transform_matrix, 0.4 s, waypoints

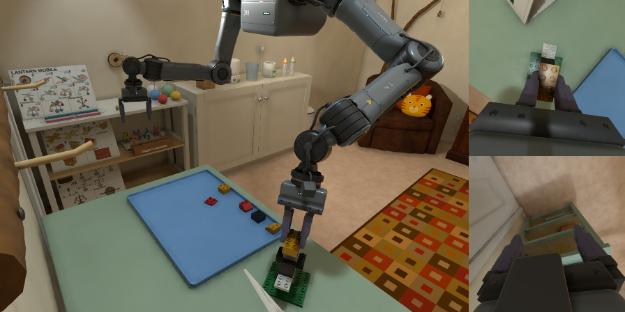R 497 -247 943, 5 5 -100, -100 2 -5, 94. L 317 586 905, 29 23 -93, 64 -77 1, 31. Base. Camera 669 964 1357, -42 -79 -45, -89 45 2
right matrix: -0.017 -0.999 0.051 0.497 -0.999 0.020 0.049 -0.247 -0.050 -0.050 -0.997 0.943; gripper: 0.094
left matrix: 0.713 0.638 0.292 0.317 0.595 -0.770 0.229 0.586 0.371 0.010 -0.929 0.905; gripper: 0.031
base: 0.000 0.000 0.000

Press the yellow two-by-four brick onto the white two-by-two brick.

right matrix: -0.017 -0.999 0.051 0.497 -0.999 0.019 0.049 -0.247 -0.050 -0.050 -0.998 0.943
left matrix: 0.654 0.621 0.431 0.311 0.597 -0.774 0.210 0.587 0.464 0.120 -0.878 0.902; gripper: 0.017
